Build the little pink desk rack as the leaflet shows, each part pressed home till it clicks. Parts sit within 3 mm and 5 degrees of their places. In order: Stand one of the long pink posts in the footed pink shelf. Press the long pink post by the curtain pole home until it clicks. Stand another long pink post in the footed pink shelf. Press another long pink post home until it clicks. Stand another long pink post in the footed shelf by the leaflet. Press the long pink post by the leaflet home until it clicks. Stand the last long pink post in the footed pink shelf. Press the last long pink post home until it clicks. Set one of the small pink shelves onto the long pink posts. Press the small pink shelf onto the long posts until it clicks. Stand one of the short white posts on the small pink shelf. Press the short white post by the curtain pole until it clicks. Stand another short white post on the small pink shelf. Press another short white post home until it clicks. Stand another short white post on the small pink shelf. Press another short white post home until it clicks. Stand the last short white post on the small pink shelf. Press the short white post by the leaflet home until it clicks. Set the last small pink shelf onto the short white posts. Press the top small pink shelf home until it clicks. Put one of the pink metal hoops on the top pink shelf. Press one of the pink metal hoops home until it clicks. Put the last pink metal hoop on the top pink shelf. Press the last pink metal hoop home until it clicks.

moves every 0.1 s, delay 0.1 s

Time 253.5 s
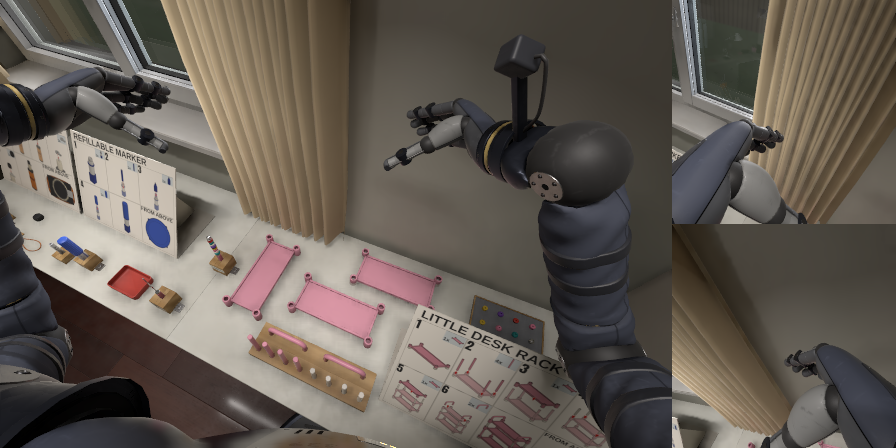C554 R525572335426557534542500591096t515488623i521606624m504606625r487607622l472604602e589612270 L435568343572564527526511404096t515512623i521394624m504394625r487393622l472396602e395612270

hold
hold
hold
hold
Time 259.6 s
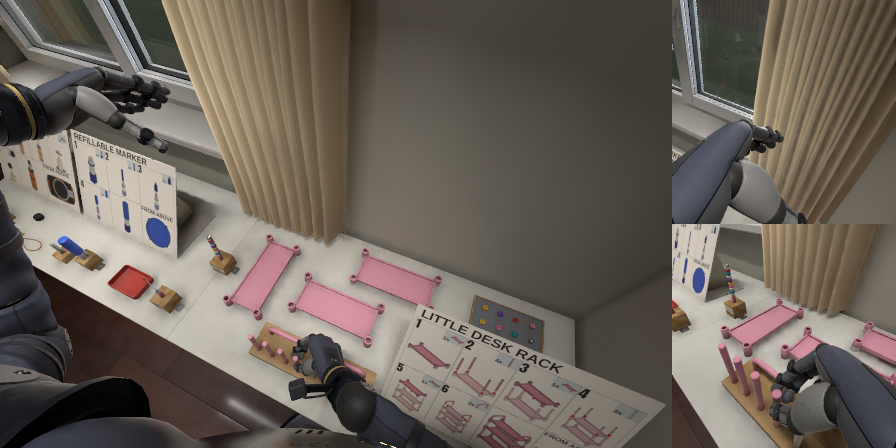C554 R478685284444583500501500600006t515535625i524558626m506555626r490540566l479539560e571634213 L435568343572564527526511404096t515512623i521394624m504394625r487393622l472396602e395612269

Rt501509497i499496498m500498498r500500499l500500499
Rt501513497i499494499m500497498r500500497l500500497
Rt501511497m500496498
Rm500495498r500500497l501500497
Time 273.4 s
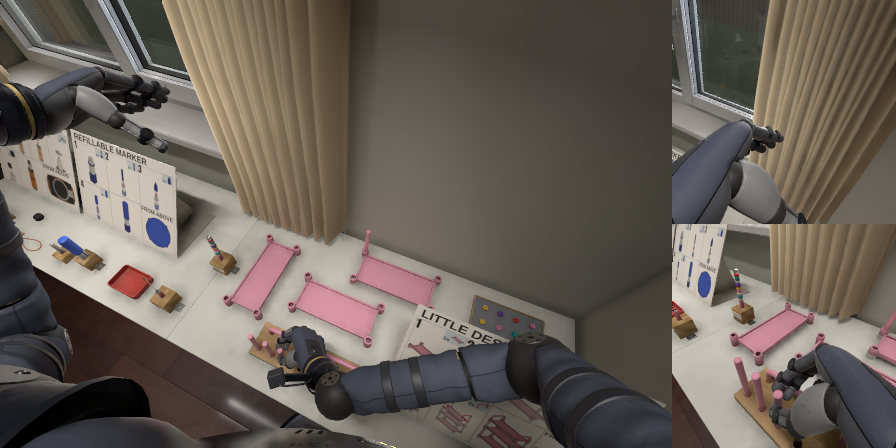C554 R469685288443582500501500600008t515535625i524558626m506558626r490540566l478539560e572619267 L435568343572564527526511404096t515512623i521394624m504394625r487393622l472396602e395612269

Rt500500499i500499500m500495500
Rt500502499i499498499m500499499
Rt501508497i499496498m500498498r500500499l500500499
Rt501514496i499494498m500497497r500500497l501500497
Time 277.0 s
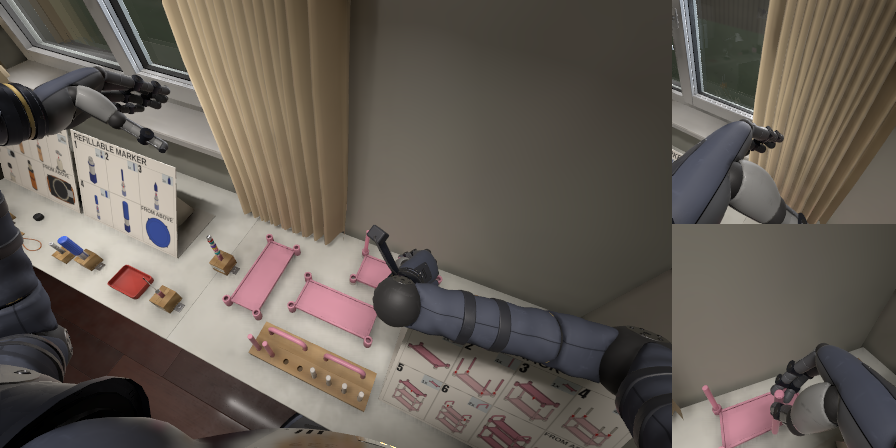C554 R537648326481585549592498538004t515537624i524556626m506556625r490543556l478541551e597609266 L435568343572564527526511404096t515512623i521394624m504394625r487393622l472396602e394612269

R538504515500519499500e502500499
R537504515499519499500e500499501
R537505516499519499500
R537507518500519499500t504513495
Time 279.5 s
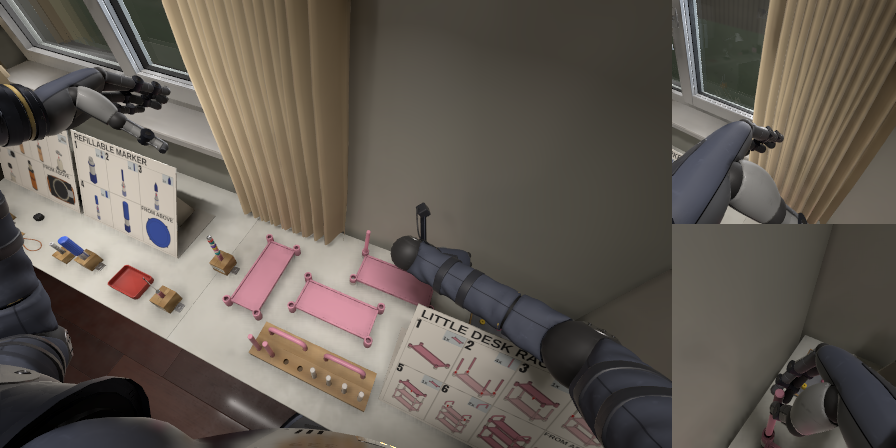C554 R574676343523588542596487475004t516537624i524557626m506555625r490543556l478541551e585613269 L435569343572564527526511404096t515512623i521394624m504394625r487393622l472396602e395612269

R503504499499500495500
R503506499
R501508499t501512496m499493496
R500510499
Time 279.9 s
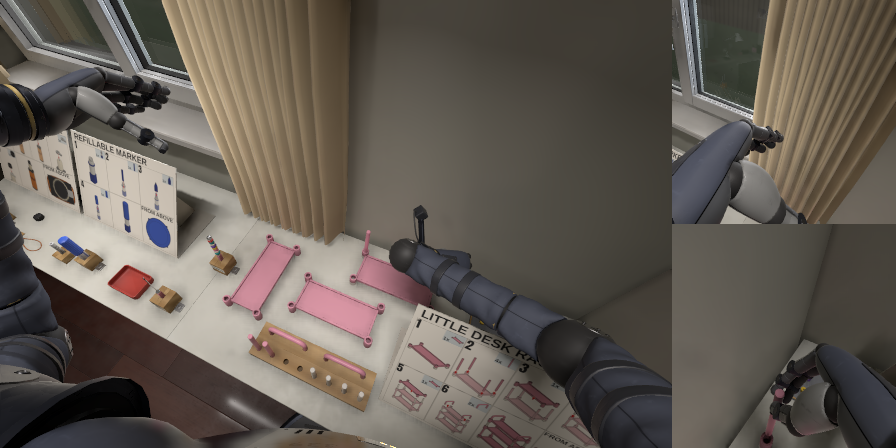C554 R575678343527587542595483475004t516537624i524557626m506555625r490543556l478541551e583614269 L435569343572564527526511404096t515512623i521394624m504394625r487393622l472396602e395612269

R500512499499500500500
R501512499
Rt499511497m500494497
hold
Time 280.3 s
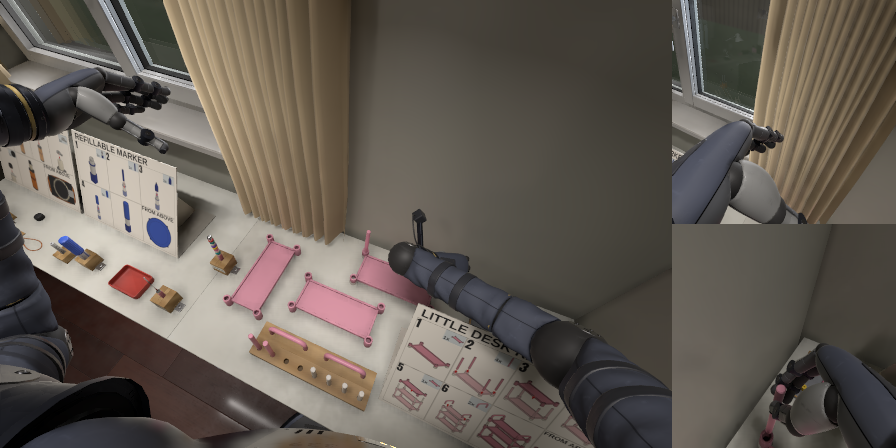C554 R576680343527587542595482475003t517537624i524557626m505555625r490543556l478541551e581615270 L435569343572564527526511404096t515512623i521394624m504394625r487393622l472396602e395612270

R500504499
R500502499
R500497500
R500493501
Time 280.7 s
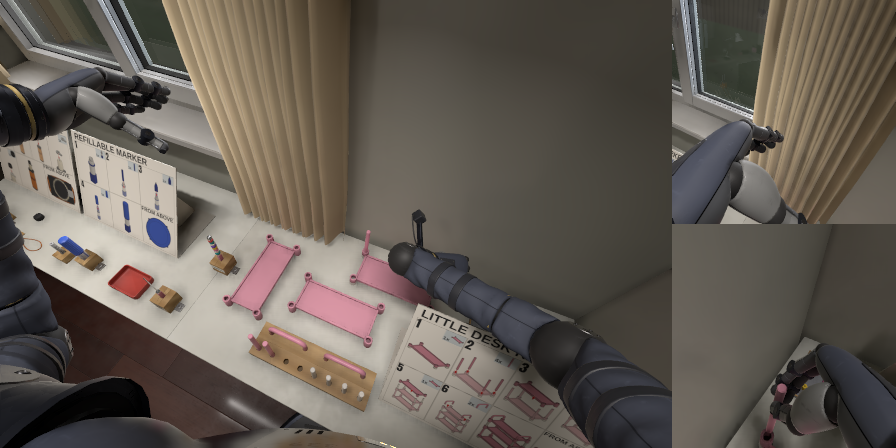C554 R575680343527587541595482475003t515537624i524556626m506555625r490543556l478541551e581615270 L435569343572564527526511404096t515512623i521394624m504394625r487393622l472396602e395612269

R500494501
hold
R501499499
hold
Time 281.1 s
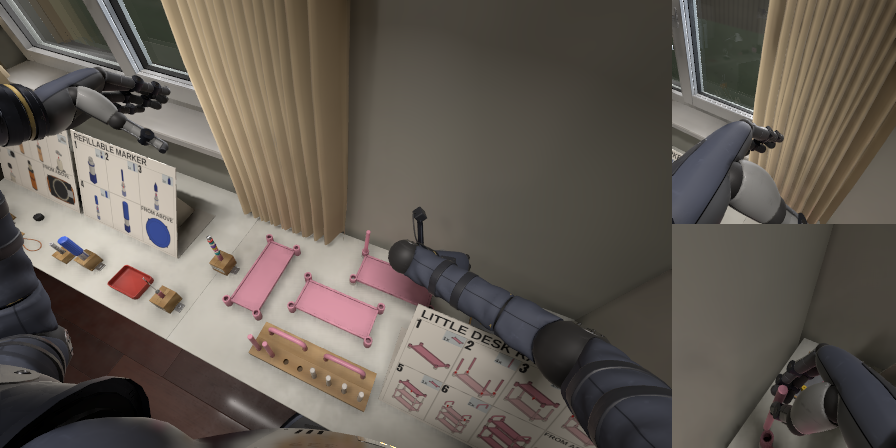C554 R575678343527587541595483475004t515537624i524556625m506555625r490543556l478541551e582614269 L435569343572564527526511404096t515512623i521394624m504394625r487393622l472396602e395612269

hold
R499499501499500503500
R499498501497500505500
R499499501497500506500
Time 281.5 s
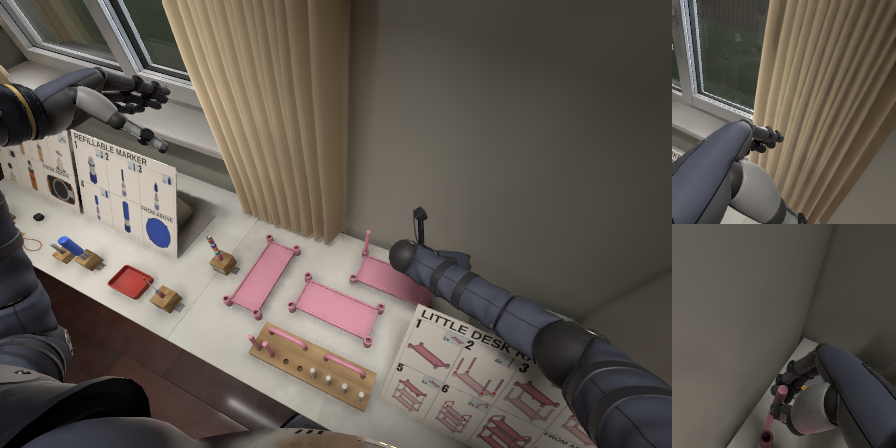C554 R575678343524588540596485475004t515537624i524556625m506555625r490543556l478541551e583614269 L435569343572564527526511404096t515512623i521394624m504394625r487393622l472396602e395612269

R499500502498500506500e505496502
R499501501498500504500
hold
hold
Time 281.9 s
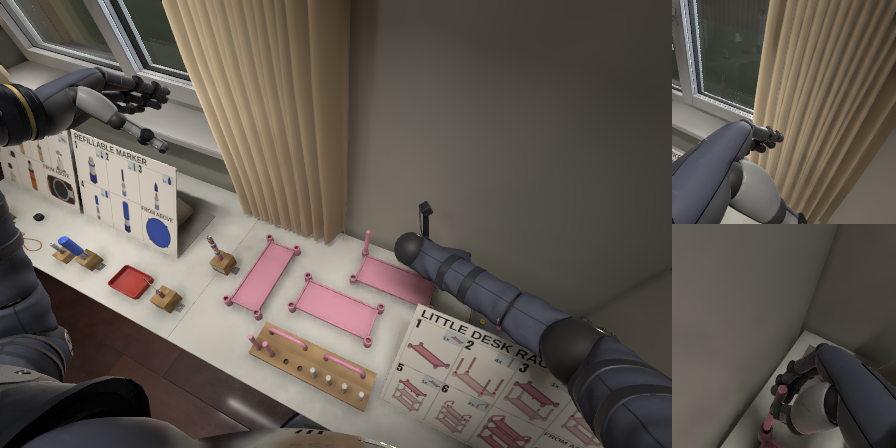C554 R574678343519591537596490475004t515537624i524556625m506555625r490543556l478541551e584613270 L435569343572564527526511404096t515512623i521394624m504394625r487393622l472396602e395612269

hold
R500502500
R500505500
R500507500
R500507500
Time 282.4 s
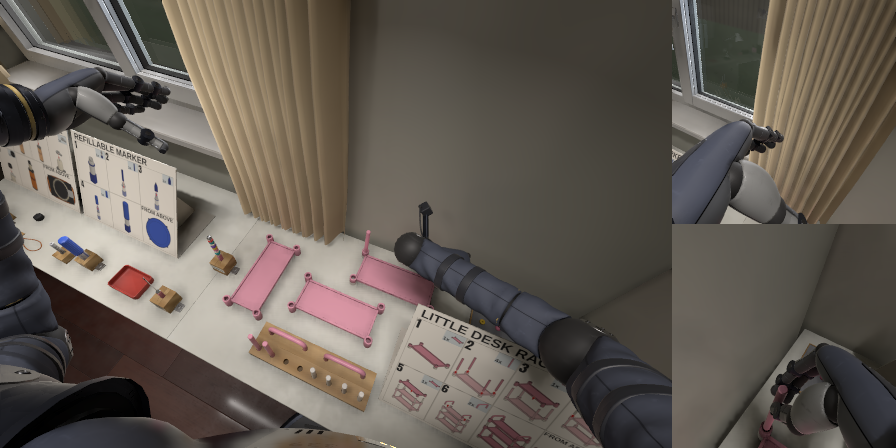C554 R574680343518591537596490475004t515537624i524556625m506555625r490543556l478541551e583613270 L435569343572564527526511404096t515512623i521394624m504394625r487393622l472396602e395612269

R500508500
R500508499
hold
hold
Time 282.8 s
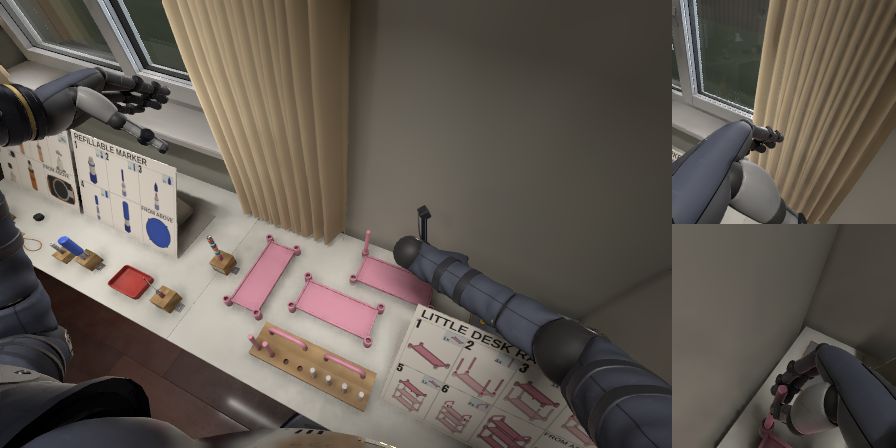C554 R574683343518591537596490475004t515537624i524556625m506555625r490543556l478541551e582614270 L435569343572564527526511404096t515512623i521394624m504394625r487393622l472396602e395612269

R500500500
hold
Rt500509497i499494498m500495498
Rt500503499i500498499m500498499
Rt500499500i500501500m500501500
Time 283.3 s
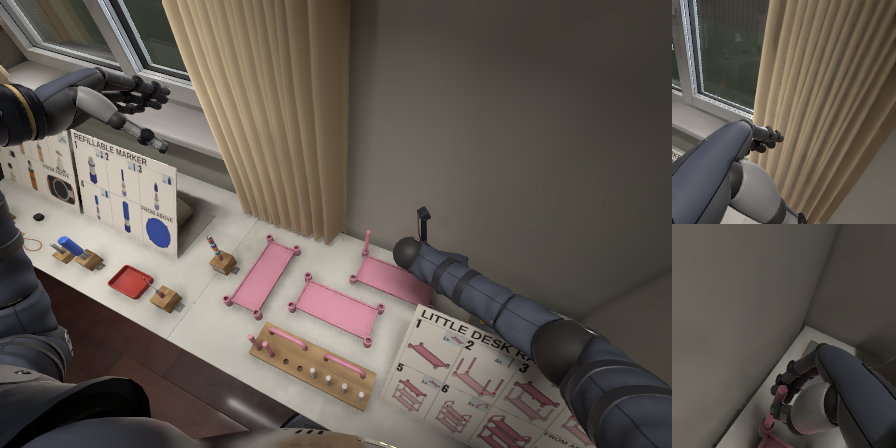C554 R574683343518591537596490475004t515537624i524556625m506555625r490543556l478541551e582614270 L435569343572564527526511404096t515512623i521394624m504394625r487393622l472396602e395612269

Rt500498500i500502500m500502500
Rt500497500i500503500m500504500
Rt500496500i500504500m500505500
Rt500492500i500508500m500509500r500498504l500500503
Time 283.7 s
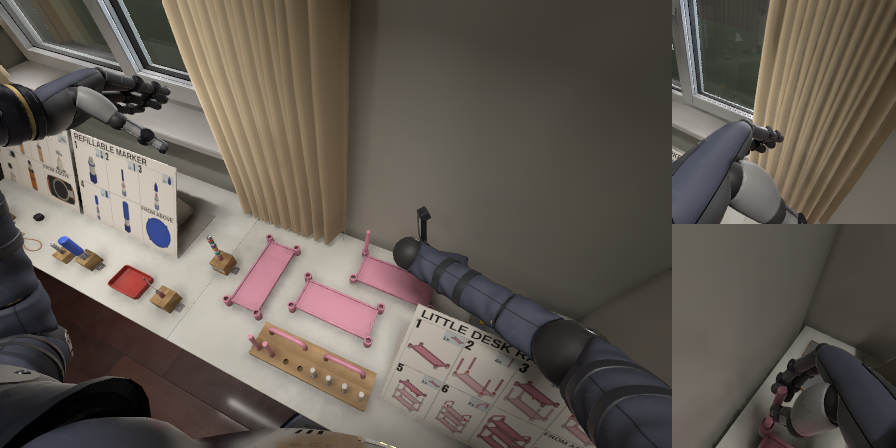C554 R574683343518591537596491475011t515533625i524560626m506559625r490543556l478541551e582614270 L435569343572564527526511404096t515512623i521394624m504394625r487393622l472396602e395612269

Rr500499504l500499503
Rt500496500r500498507l501498506
Rr500500504l500499503
Rr500500503l500500503
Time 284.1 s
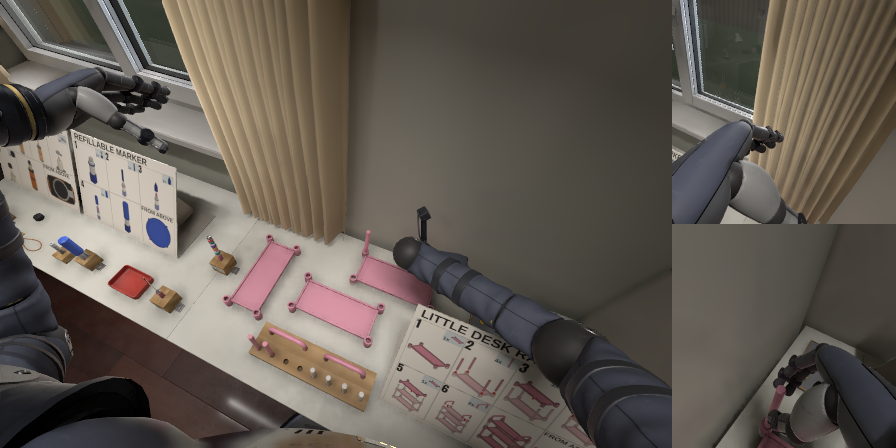C554 R574683343518591537596491475024t515527625i524566626m506566625r490541562l478540556e582614270 L435569343572564527526511404096t515512623i521394624m504394625r487393622l472396602e395612269

Rm501500500r500500502l500500502
Rr500500502
Rr500500502
R500499500l501500501
R501495500499498502500r500499501
R502490500497495504500
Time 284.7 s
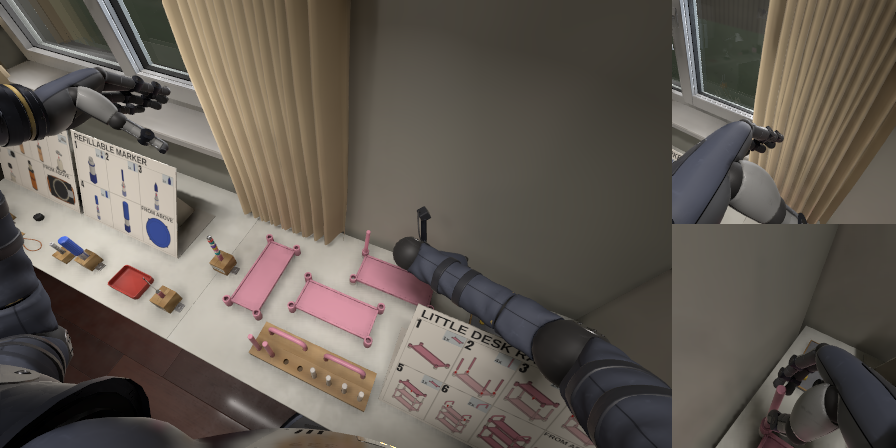C554 R574683343518591537596491475024t515527625i524566626m507566625r490541565l478540558e582614270 L435569343572564527526511404096t515512623i521394624m504394625r487393622l472396602e395612269

R502483501495492506500r500499501l500499501
R503479501494490508500
R506480501493488510500
R510485502493487511500e529485495
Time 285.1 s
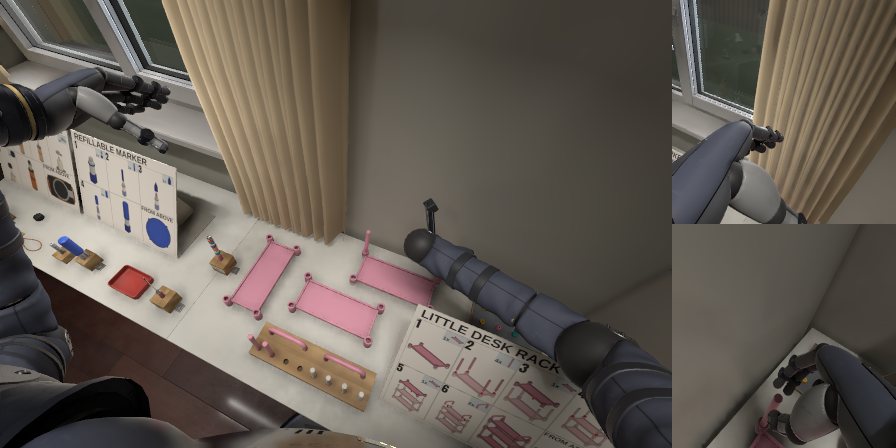C554 R575676343504595531599499489024t515527625i524566626m507566625r490540566l478539560e593610267 L435569343572564527526511404096t515512623i521394624m504394625r487393622l472396602e395612269

R512492503493488510500
R513499502494490508500
R509504501496493505500
R506508500498496503500
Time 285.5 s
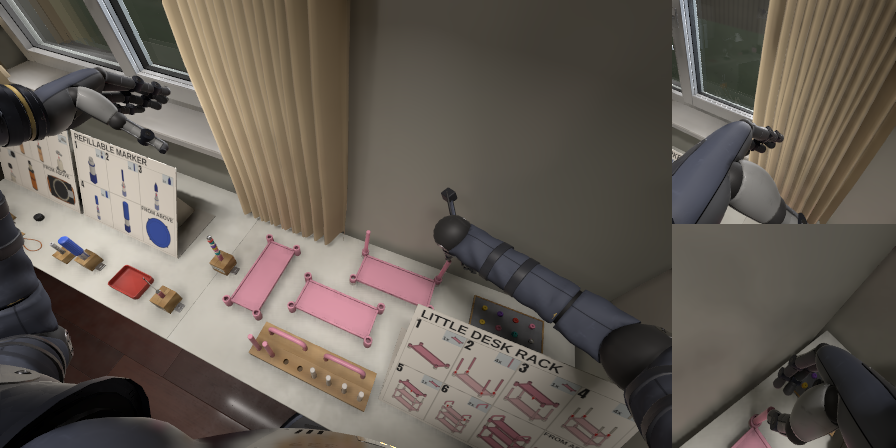C554 R578673344488597522599511503024t515527625i524566626m507566625r490540566l478539560e600606266 L434569343572564527526511404096t515512623i521394624m504394625r487393622l472396602e395612269

R502510500
R501510500
R500510500
R500511499
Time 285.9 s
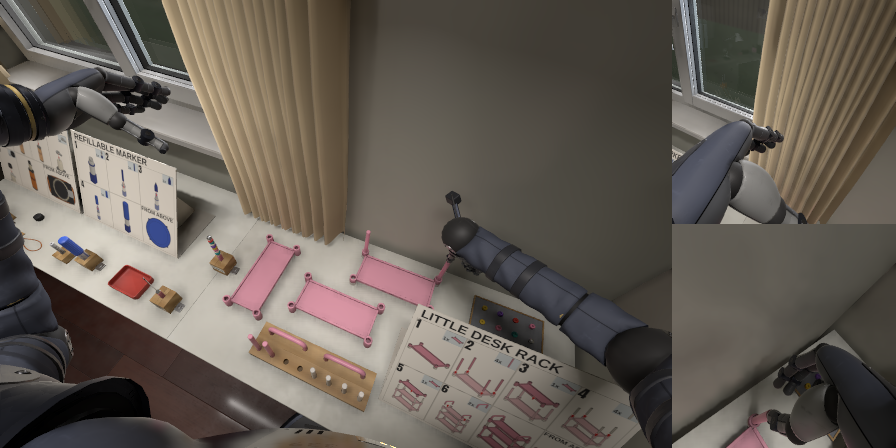C554 R580677344485597520599514507024t515527624i524566626m507566625r490540566l478539560e601607265 L435569343572564527526511404096t515512623i521394624m504394625r487393622l472396602e395612269

R500511499t499500500
hold
hold
Rt497499500
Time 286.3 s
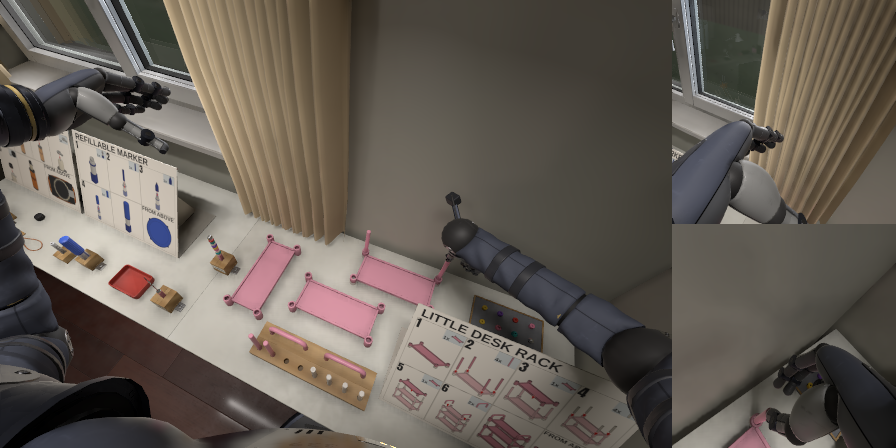C554 R580677345484596521599515507024t517528624i524566626m507566625r490540566l478539560e601607265 L435569343572564527526511404096t515512623i521394624m504394625r487393622l472396602e395612270

Lr500502500
R501509498 Li501500500m501500500r500520501l501508504
Rt497500501 Li502500500r501551487l503537506
Li502500500m502500500r502562458l507561486
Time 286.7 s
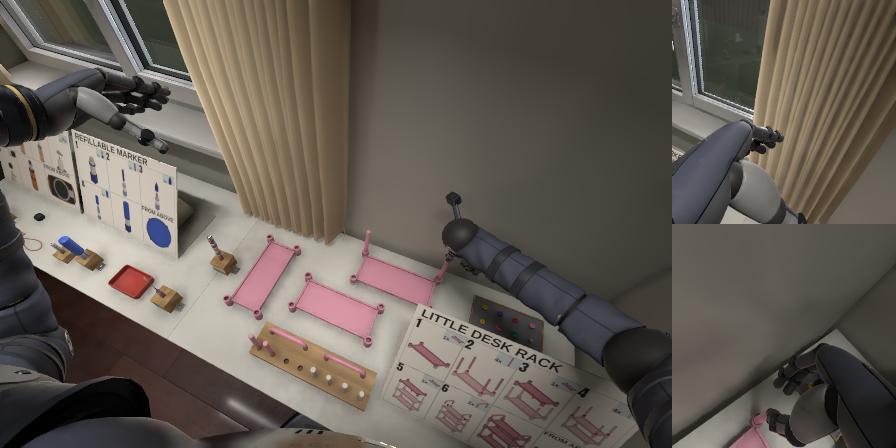C554 R580677345484596521599515507024t516527624i524566626m507566625r490540566l478539560e601607265 L435569343572564527526511404096t515512623i522395624m504394625r487406623l472401605e395612270

Rt497500501 Lr502542447l506553460
Lr502515462l505527456
Lr501502486l501504474
Lr500500498l500500491
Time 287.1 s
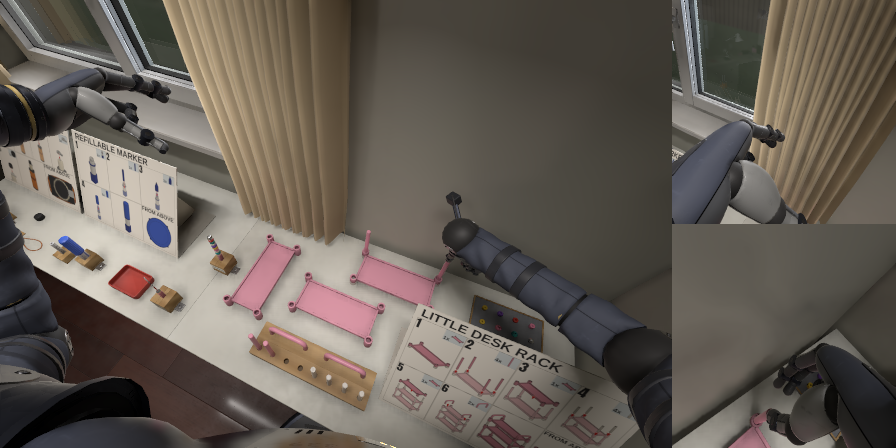C554 R580677345484596521599515507024t516527624i524566626m507566625r490540566l478539560e601607265 L435569343572564527526511404096t515512623i523394624m506394625r490460570l479462567e395612270

R501508498t496500501 L502502502t500496501i501507501m500504500r500500496l500499494
R501500498 L502510498499501501500t500488501i501515501m500512500l500500496
R500491499t497500500 L503520494499503502500i500514501m500512500
R494479499501497499500 L503531489499504502500t500487500i500511500m500512500
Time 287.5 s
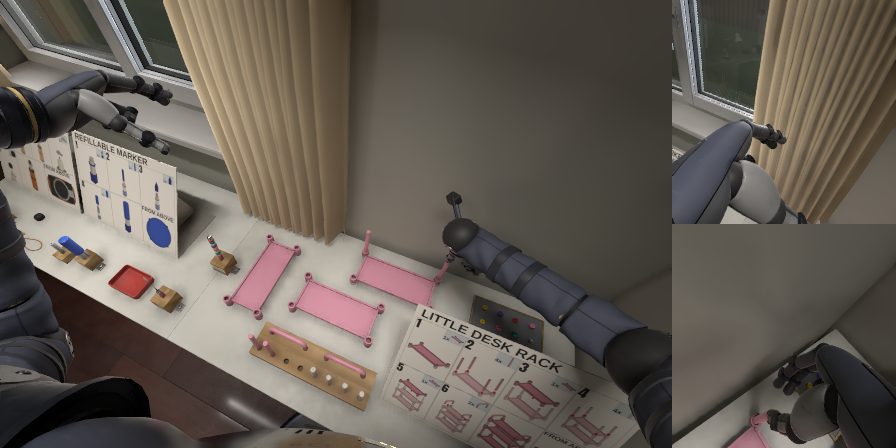C554 R580676344484597520599515507024t513527625i524566626m507566625r490540566l478539560e601606264 L435571341572565526525511404085t515504624i524406626m506402625r490460566l479461560e396614266

R488468498503493500500t501500499e513490499 L503539483499505502500t500488500i500511500m500512500
R480462495504489501500t502500500e515488498 L503546479499506503500t500487500i500511500m500512500
R474459494506487502500e514489496 L503549478498507504500t500487500i500511500m500512500
R471458495507485502500t502500500e513490496 L504551479498507504500t500488500i500512500m500512500
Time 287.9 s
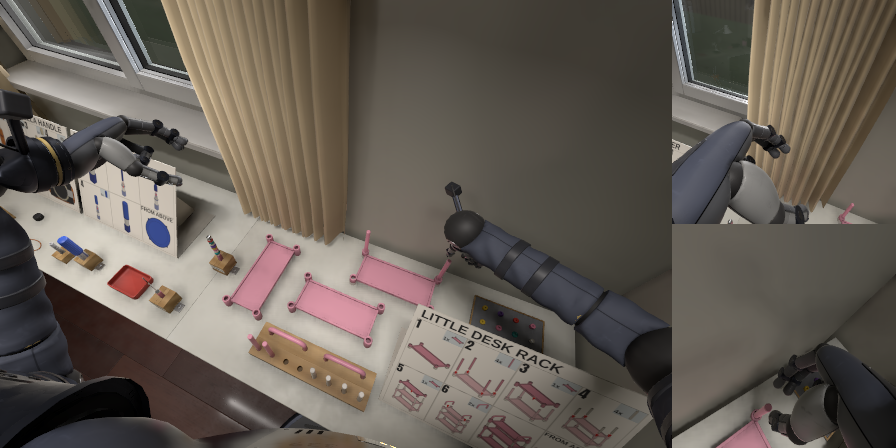C554 R573662343481595523597515519024t514527625i524566626m507566625r490540566l478539560e607602263 L436589334571568519517510402056t515489624i524419626m506417625r490460566l479461560e403624249

R471458496507484502500e511489498 L504552480498507504500t500490500i500512500m500512500
R471458495506484502500e510489500 L504552480498507504500t500491500i500506500m500511500
R471458495506484502500e508489501 L504551479498507504500t500492500i500505500m500505500
R471458495507484502500e507490502 L504551479498507503500t500497500m500504500
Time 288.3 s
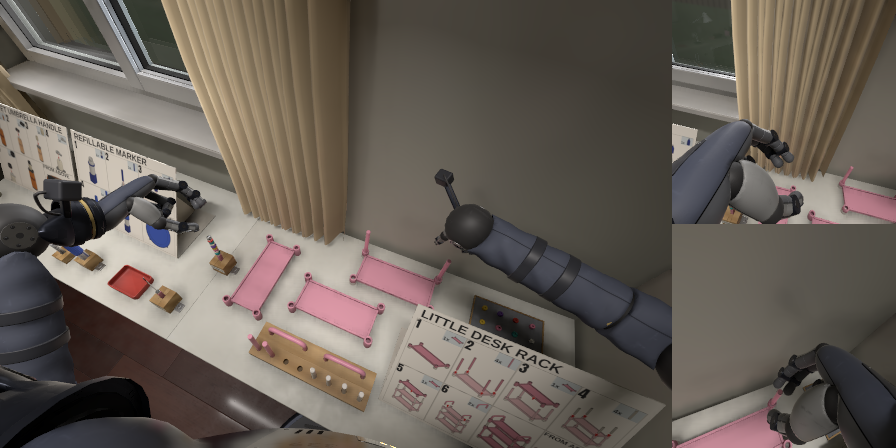C554 R560643341473592527589514543024t515527624i524566626m507566625r490540566l478539560e611597263 L438612325568572510506508400031t515477624i524431626m506431625r490460566l479461560e412628230

R470458495507484503500e505489504 L504551479498507503500t500497500
R471458495507484503500 L504552479499507504500t500497499i500503499m500504499l500500499
R471457496507484502500 L504551479499507504500t500499500i500500499m500501500l501500500
R471457496506483502500 L504551479498507504500i500499500l501500500e504493474
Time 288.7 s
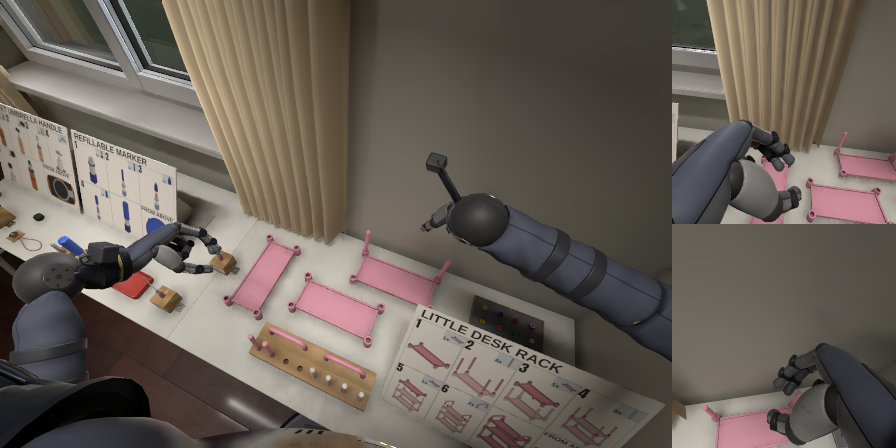C554 R549627339464589529578512561024t515527624i524566626m507566625r490540566l478539560e613594264 L439631317566575502496506400024t515473624i524434626m506434625r490460566l479461560e417628219

R470458496506483502500 L504551480498507504500e496490476
R471458495507484502500 L504551480498507504500
R471459495507485502500e498486513 L504550480498506504500
R474462496506486502500 L504546481499506503500
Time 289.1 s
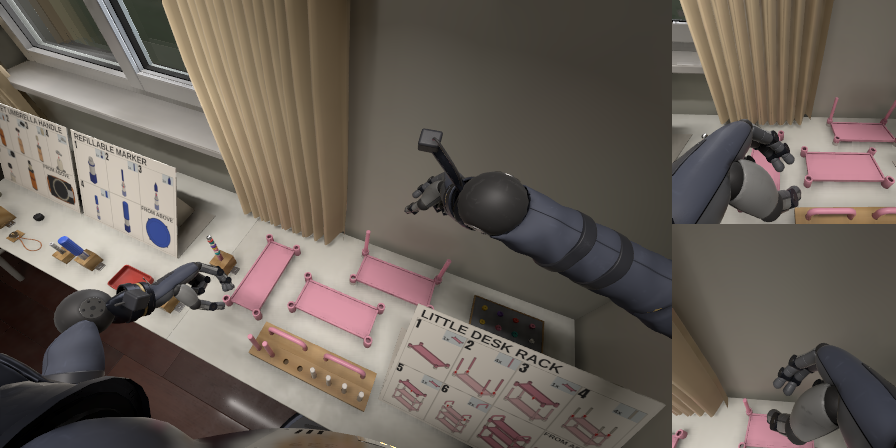C554 R534606336454584528558505581024t515527624i524566626m507566625r490540566l478539560e612587271 L441656306561579492484502401025t515473624i524433625m506434625r490460566l479461560e419624208

R478467497505487502500 L503540483499505503500e497495492
R483475498504490502500 L502530488499504503500e489493495
R488483499503494502500 L501521491499503502500e491495497
R494492499501497501500 L501511495
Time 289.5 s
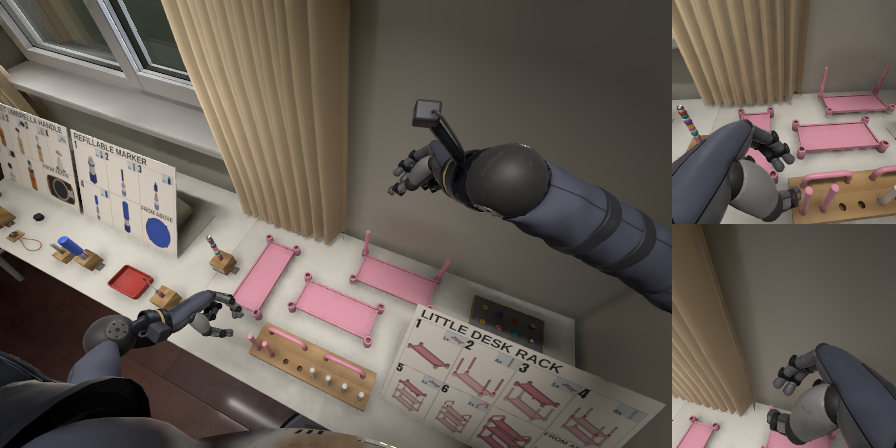C554 R526594335448582525545501590024t515527624i524566626m507566625r490540566l478539560e611584274 L442671300557581487478500403025t515473624i524433625m506434625r490460566l479461560e417622205

hold
R501500500 L501500500
R501500500
L500501500
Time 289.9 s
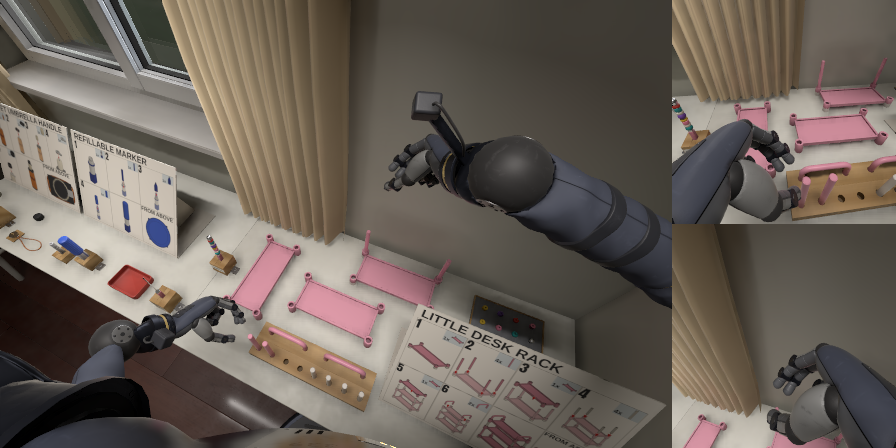C554 R524592335447581525542500591024t515527624i524566626m507566625r490540566l478539560e610583275 L442674299556582486476500403025t515473624i524433625m506434625r490460566l479461560e416622205

L503508499
L508515498500500501500
L511518498
L511518498e501501501
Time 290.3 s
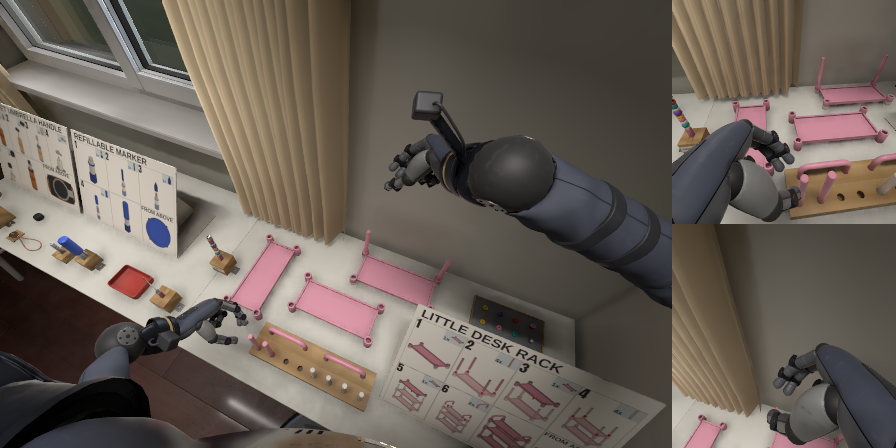C554 R524592335447581525542500591024t515527624i524566626m507566625r490540566l478539560e611583275 L444678298556582486476499403025t515473624i524433625m506434625r490460566l479461560e419623205

L511516498e494498501
L508513497e496498500
L504508498
hold
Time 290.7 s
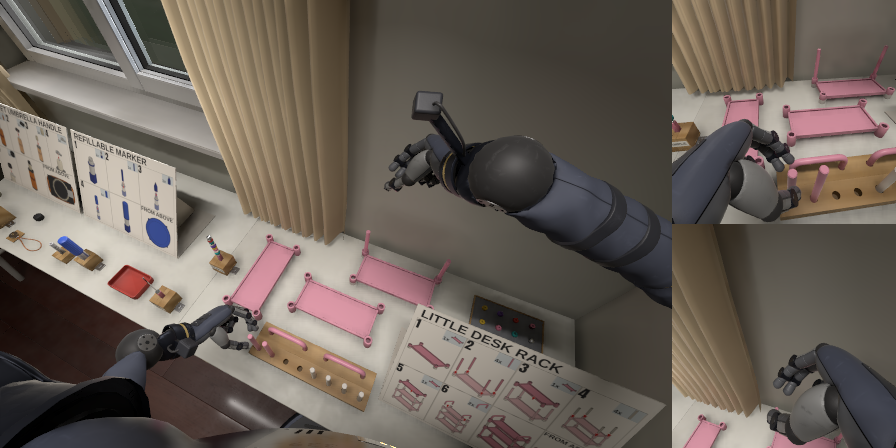C554 R524592335447581525542500591024t515527624i524566626m507566625r490540566l478539560e610583275 L448685297555582486476499403025t515473624i524433625m506434625r490460566l479461560e418623206

hold
Lt500496500i500505500m500504500
Lt500495500m500505500
Lt500495500i500506500m500505500
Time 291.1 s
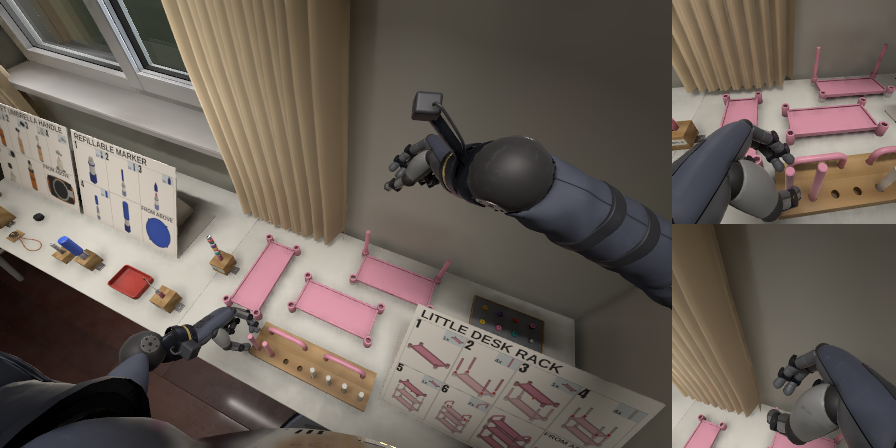C554 R524592335447581525542500591024t515527624i524566626m507566625r490540566l478539560e610583275 L448685297555582486476499403023t515473624i524434626m506435625r490460566l479461560e417623206

Lt500496500i500506500m500505500
Lt500496500i500506500m500505500
Lt500496500i500506500m500505500
Lt500496500i500506500m500505500
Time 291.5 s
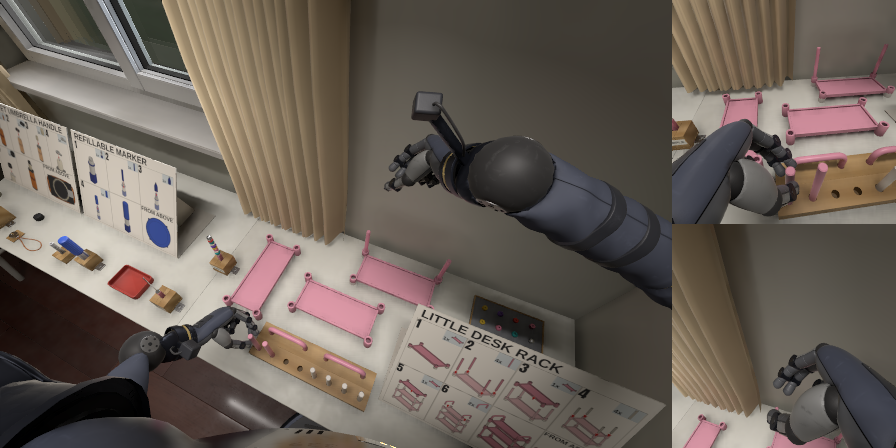C554 R524592335447581525542500591024t515527624i524566626m507566625r490540566l478539560e610583275 L448685297555582486476499403009t515466624i524443626m506442626r490460566l479461560e418623206

Lt499500500i500501500m500505500
Lt500498499i499503499m500501499
Lt501492497i498505498m500502498r500499499l500500499
Lt501487496i498507498m500503498r500500497l500500497
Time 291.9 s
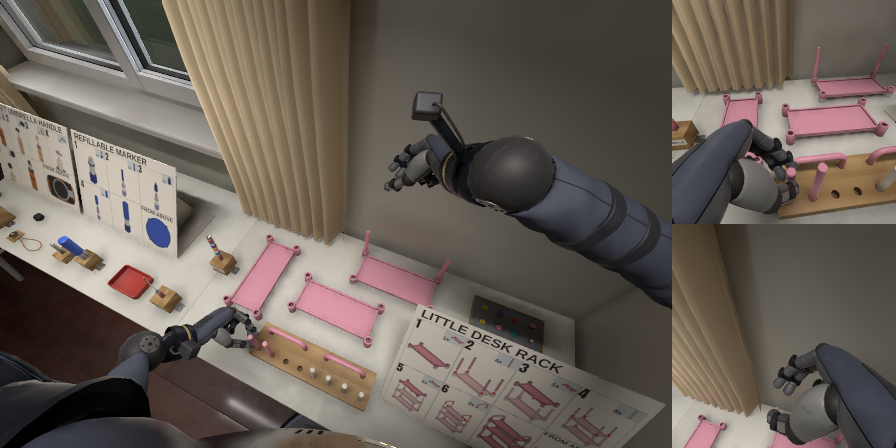C554 R524592335447581525542500591024t515527624i524566626m507566625r490540566l478539560e610583275 L448685297555582486476500403007t515467625i524444626m506446626r490460566l479461560e418623206

Lt501489497i499506498
Lm500504498r500500497l501500497
Lr500500497l501499497
Lm500505497r500500497
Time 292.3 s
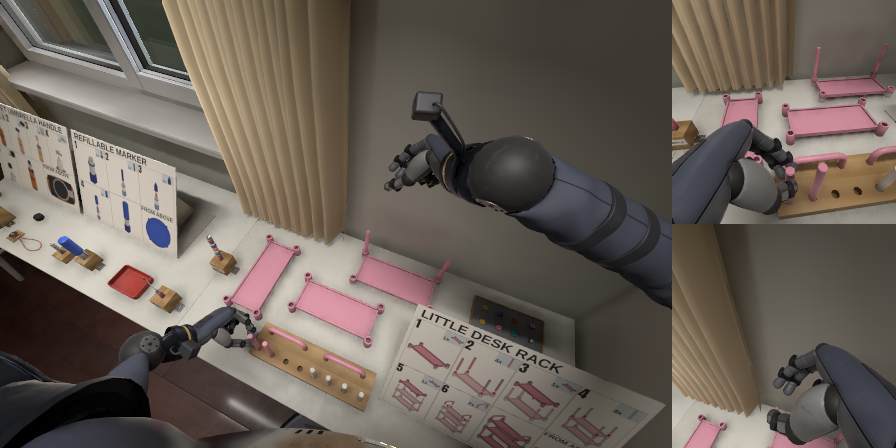C554 R524592335447581525542500591024t515527624i524566626m507566625r490540566l478539560e610583275 L448685297555582486476499403004t514464624i524445626m506445626r490460563l479461557e418623206

hold
Lt502490497r500500497l500500498
L500498500i498506498l500500498
L500490500t503489497m499506497r500499498
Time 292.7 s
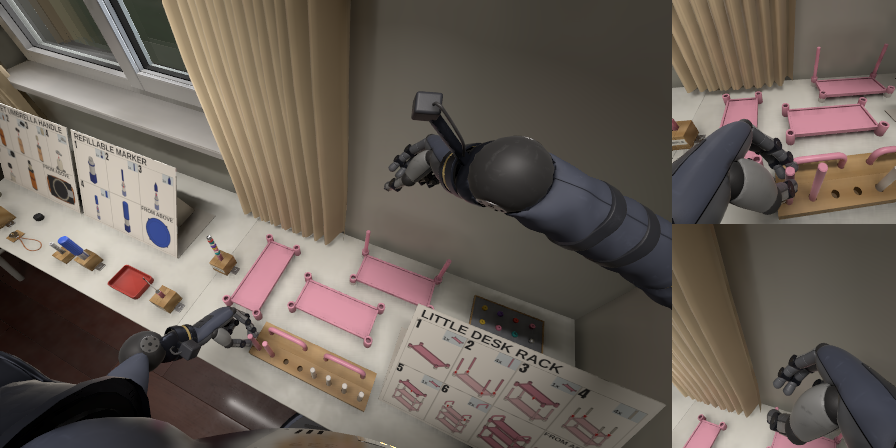C554 R524592335447581525542500591024t515527624i524566626m507566625r490540566l478539560e610583275 L448685297555582486476499403004t514464624i524445626m507445625r491460560l479460554e418623206

L500482500r499499498l500499499
L500474501501501500500i498507497l500499499
L501469502501502500500r499499499
L503463506500504501500t503489496r500498499l500499499
